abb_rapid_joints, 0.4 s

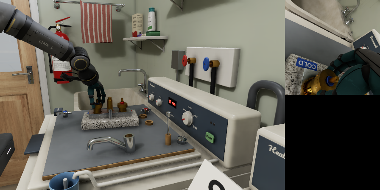R joints 27 19 45 108 17 29 -52, 487 171 98, 1 -1 -100, 62 78 0, 34, tips 13 15 104, 20 62 105, 6 62 105. Torso joints 579. Base. Camera 414 -615 335, 31 92 -25, 95 -32 0
MoveAbsJ [26.8,19.1,44.6,107.8,17.5,29.4,-52.2], vmax, fine, tool0;
g_MoveTo 34.0;
Set_thumb [13.2,15.5,104.2];
Set_index [20.2,61.9,105.0];
Set_middle [5.7,62.2,105.2];
Set_torso [579.2];
Set_base [0.0,0.0,0.0];

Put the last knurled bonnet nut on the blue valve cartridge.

MoveAbsJ [14.4,12.9,33.5,112.2,9.2,22.3,-25.8], vmax, fine, tool0;
g_MoveTo 19.3;
Set_thumb [15.2,34.3,99.3];
Set_index [18.7,52.9,103.1];
Set_middle [5.5,52.1,102.2];
Set_base [0.1,0.0,0.0];
